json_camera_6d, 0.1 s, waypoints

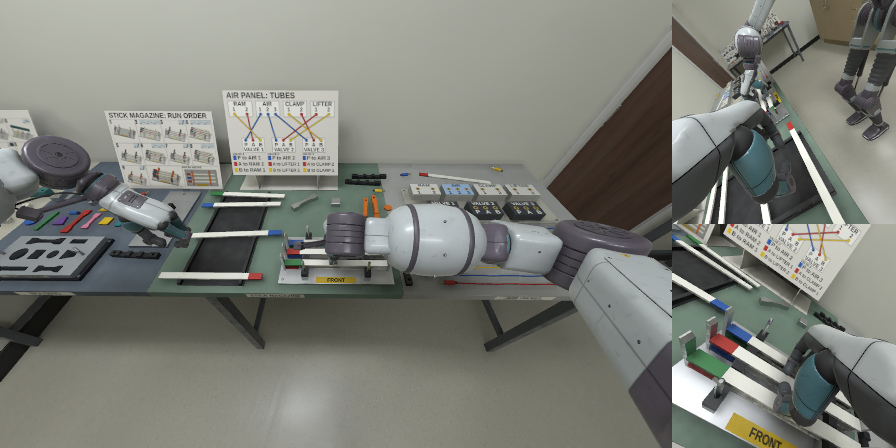R -10 88 693, -3 68 73, -2 -73 68, 5, tips 25 40 134, 27 74 135, 9 56 79. L -418 53 576, 0 67 74, -100 -4 4, 11, tips 24 -36 133, 26 -81 136, 9 -54 93. Base. Head 0 48. Camera 1437, 0 -67 -74
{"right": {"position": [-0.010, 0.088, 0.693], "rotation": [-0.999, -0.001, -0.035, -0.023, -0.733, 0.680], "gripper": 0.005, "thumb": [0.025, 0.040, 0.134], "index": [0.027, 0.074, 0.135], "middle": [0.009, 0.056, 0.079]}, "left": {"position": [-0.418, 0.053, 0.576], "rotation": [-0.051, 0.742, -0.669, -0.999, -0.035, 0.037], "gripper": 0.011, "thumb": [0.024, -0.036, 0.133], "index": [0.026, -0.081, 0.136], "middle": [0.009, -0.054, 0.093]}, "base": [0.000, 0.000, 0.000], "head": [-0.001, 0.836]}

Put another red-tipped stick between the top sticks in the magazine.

{"right": {"position": [-0.010, 0.090, 0.696], "rotation": [-0.999, -0.002, -0.036, -0.023, -0.734, 0.678], "gripper": 0.000, "thumb": [0.026, 0.046, 0.131], "index": [0.028, 0.067, 0.132], "middle": [0.009, 0.056, 0.079]}, "left": {"position": [-0.418, 0.053, 0.576], "rotation": [-0.037, 0.742, -0.669, -0.999, -0.026, 0.026], "gripper": 0.012, "thumb": [0.024, -0.036, 0.133], "index": [0.026, -0.080, 0.136], "middle": [0.009, -0.054, 0.092]}, "base": [0.000, -0.001, 0.001], "head": [0.000, 0.835]}
